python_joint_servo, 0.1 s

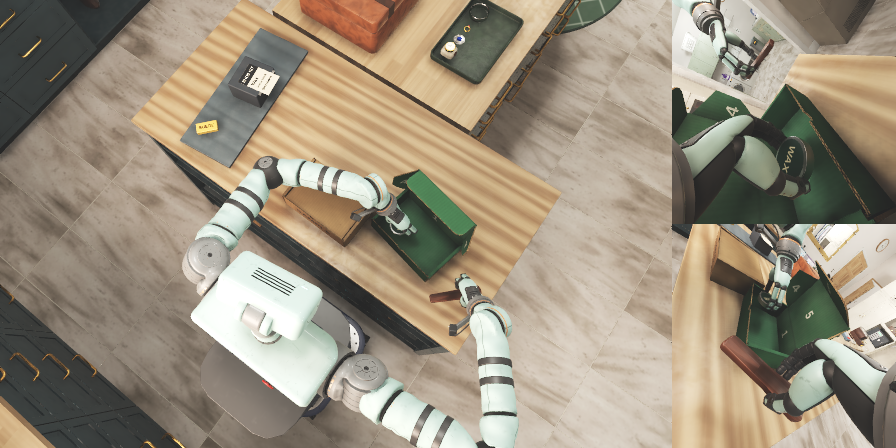R joints 63 111 -62 127 123 -44 -4, 402 -324 147, 1 0 -100, 73 68 1, 29, tips 12 18 104, 17 59 105, 3 61 105. L joints 77 28 -58 92 97 -73 -2, 480 -81 96, 20 -1 -98, 4 100 0, 51, tips 13 -7 105, 18 -71 106, 4 -70 105. Torso joints 255. Base. Camera 95 -203 1444, 20 20 -96, 59 -80 -4
right.servo_j([1.091, 1.930, -1.079, 2.209, 2.155, -0.775, -0.067])
right.gripper.move(0.029)
right.move_thumb(0.012, 0.018, 0.104)
right.move_index(0.017, 0.059, 0.105)
right.move_middle(0.003, 0.061, 0.105)
left.servo_j([1.336, 0.493, -1.013, 1.611, 1.693, -1.278, -0.029])
left.gripper.move(0.051)
left.move_thumb(0.013, -0.007, 0.105)
left.move_index(0.018, -0.071, 0.106)
left.move_middle(0.004, -0.070, 0.105)
torso.move(0.255)
base.move(0.000, 0.000, 0.000)

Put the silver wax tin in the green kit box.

right.servo_j([1.093, 1.932, -1.077, 2.213, 2.152, -0.776, -0.062])
right.gripper.move(0.014)
right.move_thumb(0.014, 0.031, 0.101)
right.move_index(0.017, 0.050, 0.103)
right.move_middle(0.004, 0.055, 0.104)
left.servo_j([1.260, 0.466, -1.036, 1.583, 1.606, -1.215, -0.089])
left.gripper.move(0.036)
left.move_thumb(0.013, -0.021, 0.104)
left.move_index(0.018, -0.062, 0.105)
left.move_middle(0.004, -0.065, 0.104)
